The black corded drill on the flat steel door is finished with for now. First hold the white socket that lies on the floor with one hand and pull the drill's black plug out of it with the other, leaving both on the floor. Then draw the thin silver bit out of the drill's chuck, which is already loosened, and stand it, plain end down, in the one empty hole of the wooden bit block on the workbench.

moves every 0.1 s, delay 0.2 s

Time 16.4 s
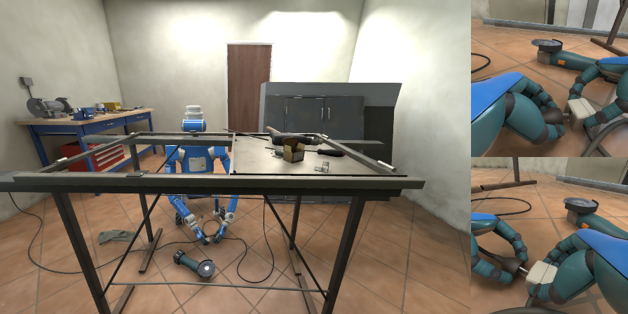C520 R442783530556582512522500403036t519518625i521568626m504568625e354704595 L456783534432571485478500597026t514475624i521434625m504433626e501695624

R497504501501500495500 L503504500497500514500t502476492i500508498m501515494
R497503500502500495500 L503504500497500515500t502475492i500509498
R497502501502500495500 L502504501497500514500t503472490i499511497m500516493
R497502501501500495500 L502504500497499511500t503469488i499513496m500517492
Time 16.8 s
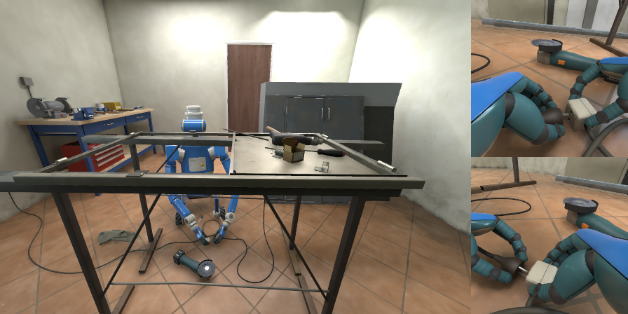C520 R442783530558581512522499402036t519518625i521568626m504568625e354704595 L457784534427567484478500598026t514475624i521434625m504433626e499696623

R497501500501501496500 L501503500498499509500t503469489
L500500501499500506500
R498501500501500499500 Le481499489
Le490499495
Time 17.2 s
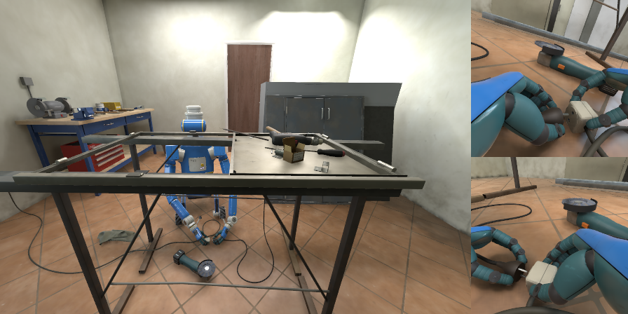C520 R442783530564576514522499402036t518518625i521568626m504568625e352703592 L457785534417552481478500597026t515474624i521433625m503433626e486698617

Le496500498
Le501501500
Le501501500
Le500500500
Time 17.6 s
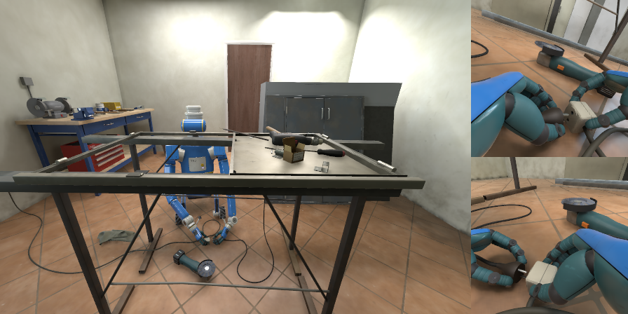C520 R442783530564575514522500402036t518518625i521568626m504568625e352702591 L457785535416550481478500598026t515474624i521434625m503434626e481698614

Le500500500
Le500500499
Le500500499
Le500501500
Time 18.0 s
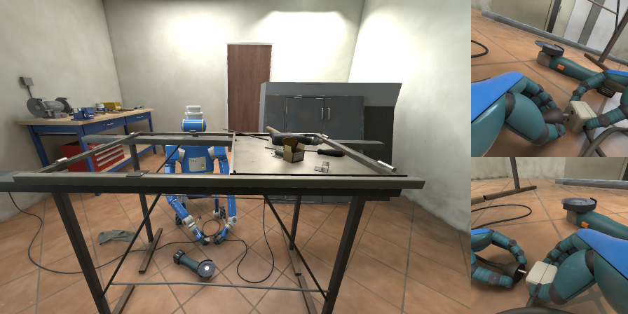C520 R442783530564575514522500402036t518518625i521568626m504568625e352702591 L457785535416550481478500598026t515474624i521434625m503434625e481698614

Le500501500
Le500501500
Le500500499
Le500500499
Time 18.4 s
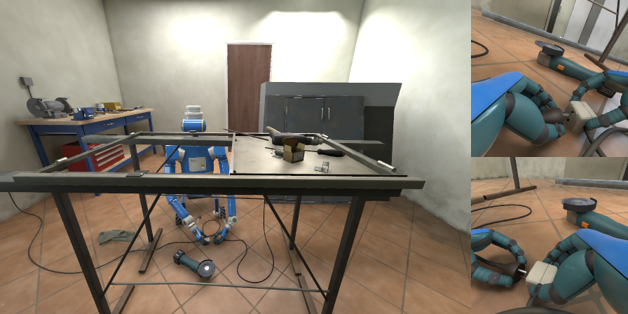C520 R442783530564575514522500402036t518518625i521568626m504568625e352702591 L457785535416550481478500598026t515474624i521434625m503434625e481698614

Le500500499
Le500501500
Le500501500
L500499501e499501500
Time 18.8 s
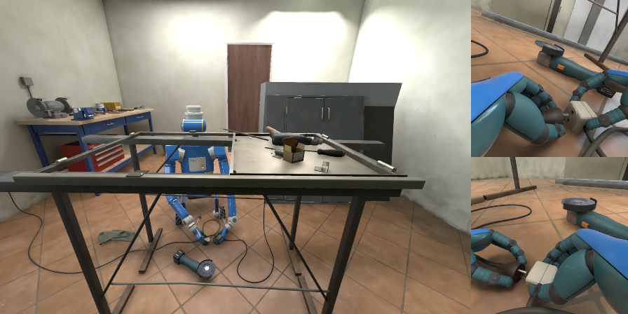C520 R442783530564575514522500402036t518518625i521568626m504568625e352702591 L457785535416550481478500598026t515474624i521434625m503434625e481698614

Le499500499
Le500500499
Le500500500
Le500501500
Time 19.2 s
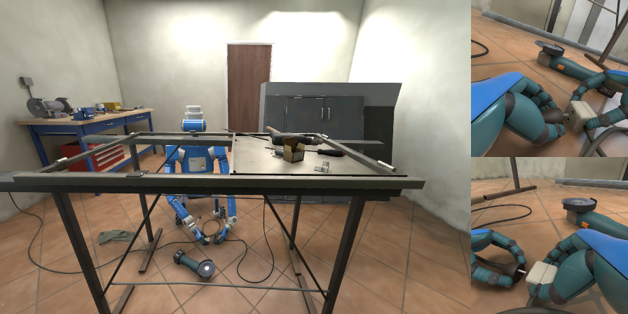C520 R442783530564575514522500402036t518518625i521568626m504568625e352702591 L457785535416550481478499598026t515474624i521434625m503434625e481698614

hold
Le502501501
R499500501500500502500 L501498499500500497500
R499500501500500504500 L501496500501500493500
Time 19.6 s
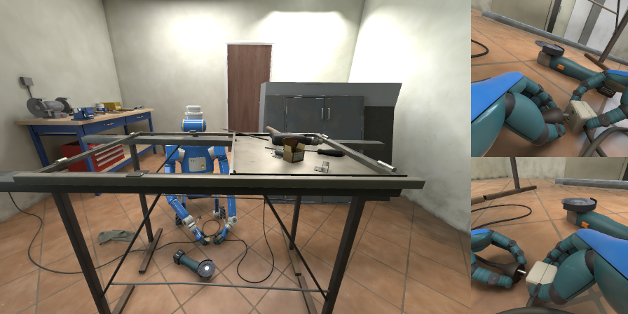C520 R442783530564575514522500402036t518518625i521568626m504568625e352702591 L457785535416550481478500598026t515474624i521434625m503434625e481698614

R500499501499500505500 L501494501502500491500
R499499501499500505500 L501493502502500491500
R499499500499500504500 L501494501502500492500
R499498500499501503500 L501496501501500494500
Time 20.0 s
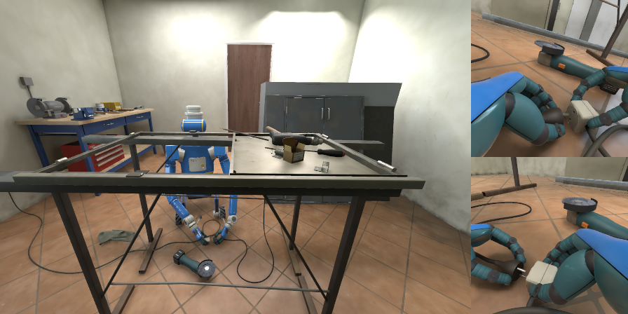C520 R442783530561578514522500402036t518518625i521568626m504568625e352703593 L458785535420557482478500598026t515474624i521434625m504434626e492698621

L500497500
R500499500
hold
hold
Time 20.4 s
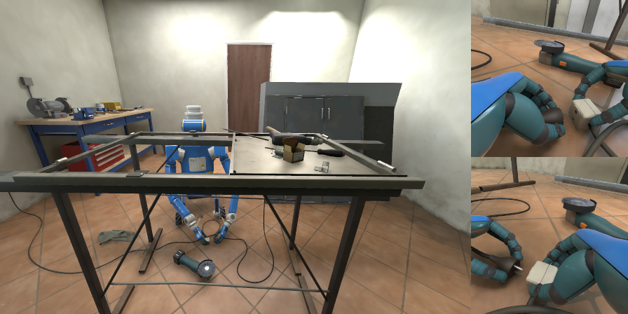C520 R441782530557581512521500402036t518518625i521568626m504569625e353705596 L458784535425564483478500598026t515474624i521434625m504434626e498697624

L503501500499500502500
L507503501499501504500
L508503502499501504500
L506501502499500503500
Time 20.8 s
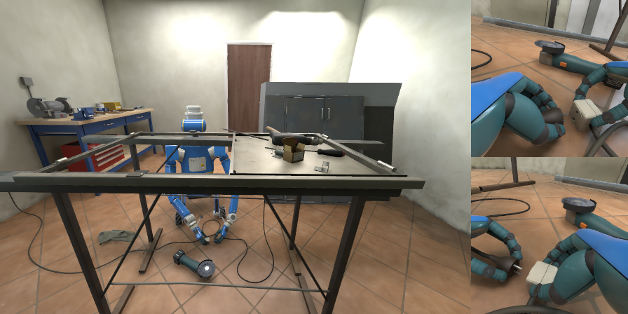C520 R441783530558581512521500402036t518518625i521568626m504569625e353705596 L459784535424562483478500598026t515474624i521434625m504434626e497697624

hold
L501500501
L500499500
hold
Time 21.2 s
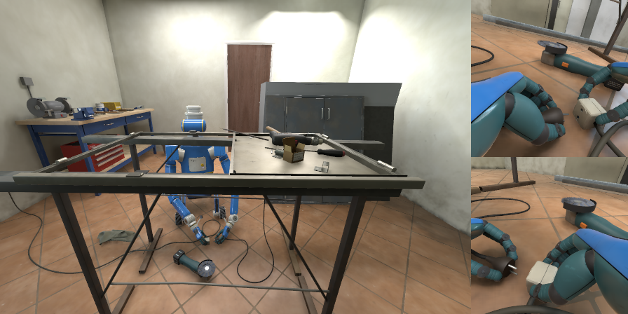C520 R441783530558581512521500402036t518518625i521568626m504569625e353705596 L461785536421559482478500598026t515474624i521434625m504434626e494698622

Rt500535490m500488496 L500498500500500500500t501476492i499510497m501513495
Rt499524495i500488497m500496499 Lt500492498i500503499m500504498
Rt498502500i500508501m500511501 Lt500501500i500499500m500499500
Rt498486500i500522500m500521500 Lt500503500i500497500m500497500
Rt498482500i500523499m500519500 Lt500504500i500495500m500495500
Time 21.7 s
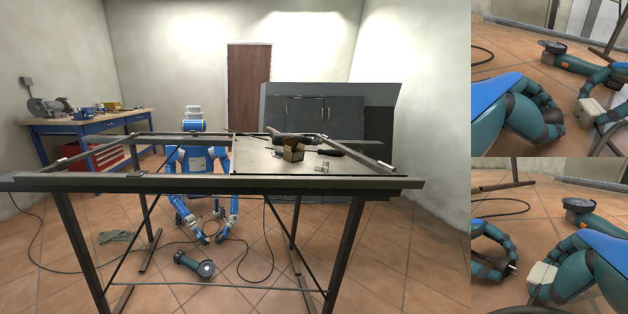C520 R441782530558581512521500402036t517518625i521569626m504569625e353705596 L461785536421559482478500598027t515475624i521433625m503433626e493698622

R501499500t498480499m500513499 Lt500516499i500482500m500485499
Rt497485498i500505499 Lt500522500i500476501m501482500
Rt498489498 Lt500517500i500483501m501482500
Rt498493498i500499500 Li500493500
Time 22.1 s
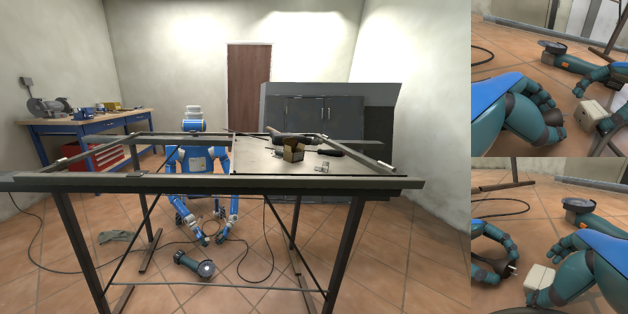C520 R442782530558581512521500402071t516505625i521592625m504590626e353705596 L461785536421559482478500598042t515482624i521425625m503426626e494698622

Rt498496499
Rt498498500
Rt499500500 Lt501500500
R499498500t499502500 L501498500
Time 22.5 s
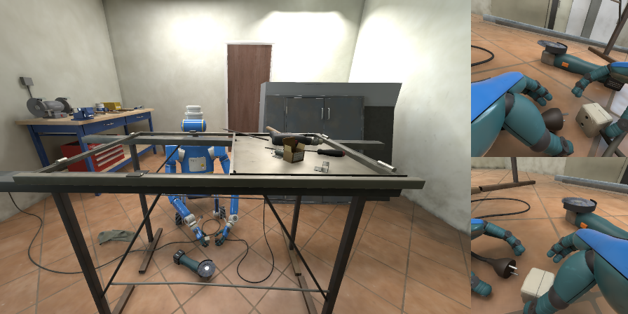C520 R442783530558581512521500402081t515496623i521592625m504592625e353705596 L461785536421559483478500598076t515499624i521408626m504408626e494698622

R499496500t499502500 L501497500
R498493500t499503500 L502494501
R496483499t500503501 L506485502
R492473499t501503501 L511475502
R488466500500499500500 L515468504
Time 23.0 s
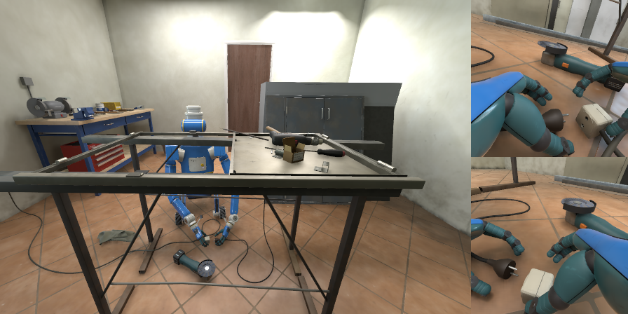C520 R441781530558581512521500402079t514498624i521592625m504592625e352705596 L461784536421559483478500598076t515499624i521408626m504408626e495697623

R484465504500497500500 L517465506501501498500
R475468513498495499500 L521462511502501494500
R467472522497492498500 L525460516502501491500
R463475528497491498500 L525460521502501488500
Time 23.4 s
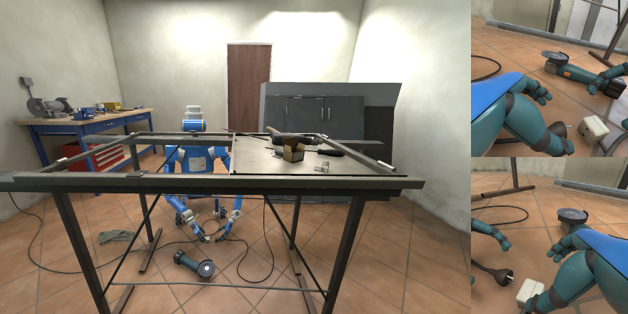C520 R436769531557581513523500403076t515501624i521592625m504592625e342705598 L467773537422560483479500598076t515499624i521408626m504408626e510691629

R462476529497490498500 L523460522501500486500
R461476530497490498500 L520461524499499486500
R460476530497490499500 L517463527497498486500
R462476529497490498500 L515465529495496487500
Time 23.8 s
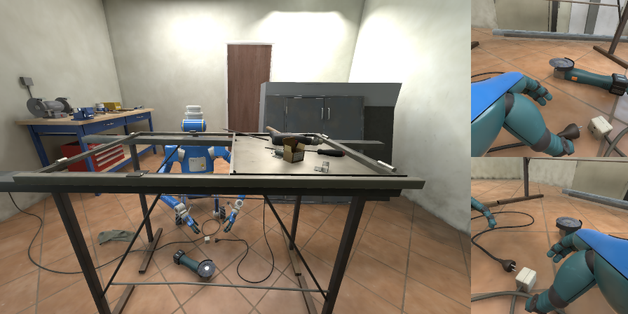C520 R422758541557581516534494406076t515501624i521592625m504592625e320700602 L478757545434574485479501598076t515499624i521408626m504408626e529673637

R461476529497489498500 L515467530493495489500
R461476529497490498500 L516468531491496490500
R461476529497490498500 L518470531491497492500
R461476529497490498500 L521471530492497494500
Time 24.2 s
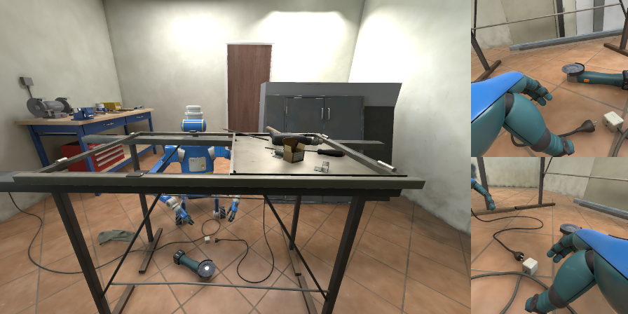C520 R405748554556581520547489413076t515501624i521592625m504592625e298685604 L486743557450584476474512596076t515499624i521408626m504408626e537661653

R462476527497490499500 L524473530493498495500
R461476528497490499500 L528473530494500496500
R461476528497490498500 L531472529496501497500
R461476529497490498500 L535471528497501499500
